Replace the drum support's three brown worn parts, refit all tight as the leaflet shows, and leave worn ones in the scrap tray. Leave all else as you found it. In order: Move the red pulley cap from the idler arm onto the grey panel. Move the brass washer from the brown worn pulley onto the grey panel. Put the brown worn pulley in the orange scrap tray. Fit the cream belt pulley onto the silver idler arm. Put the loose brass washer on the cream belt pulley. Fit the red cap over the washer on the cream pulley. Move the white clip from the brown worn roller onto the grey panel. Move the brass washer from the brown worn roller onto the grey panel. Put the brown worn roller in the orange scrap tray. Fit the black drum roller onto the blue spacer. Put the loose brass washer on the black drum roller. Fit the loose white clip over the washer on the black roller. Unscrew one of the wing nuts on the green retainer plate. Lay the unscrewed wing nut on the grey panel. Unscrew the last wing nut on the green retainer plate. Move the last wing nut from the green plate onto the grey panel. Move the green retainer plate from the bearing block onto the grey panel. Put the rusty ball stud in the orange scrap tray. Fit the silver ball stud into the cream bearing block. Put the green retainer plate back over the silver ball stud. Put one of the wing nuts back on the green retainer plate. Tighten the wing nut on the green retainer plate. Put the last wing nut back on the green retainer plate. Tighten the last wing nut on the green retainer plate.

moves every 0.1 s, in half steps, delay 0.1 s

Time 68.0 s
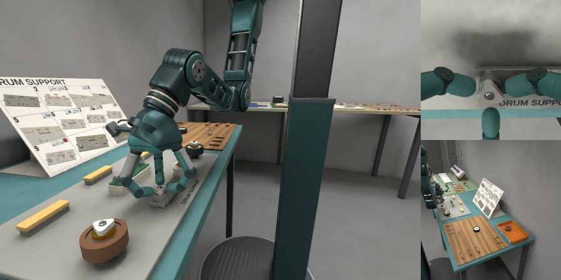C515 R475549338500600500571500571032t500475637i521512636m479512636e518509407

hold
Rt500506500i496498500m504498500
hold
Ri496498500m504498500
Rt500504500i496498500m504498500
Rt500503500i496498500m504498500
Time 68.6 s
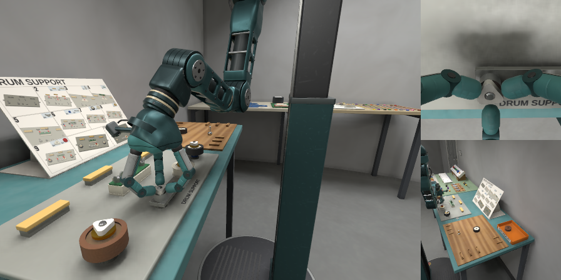C515 R475549338500600500571500571021t500482637i517510636m484509636e518509407

Rt500504500i496498500m504498500
Rt500499500i496498500m504498500
Rt500500499i499500500m501500500
Rt500509493i488493490m512493490
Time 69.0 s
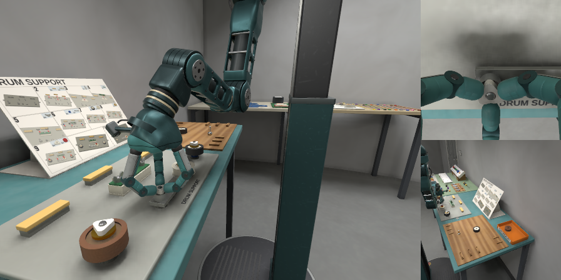C515 R475549338500600500571500571016t500482637i514508637m486508637e518509407

Rt500519486i478487478m522487478
Rt500523481i472484468m528484468
Ri472484469m528484469
R500504500i472484470
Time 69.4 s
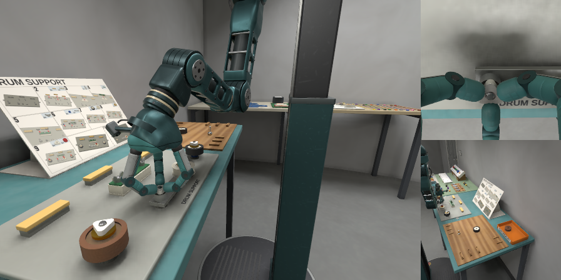C515 R475549338500600500571500571014t500484636i514508636m487508636e518509407

R500512500
R500518500
R500524502
R500530502
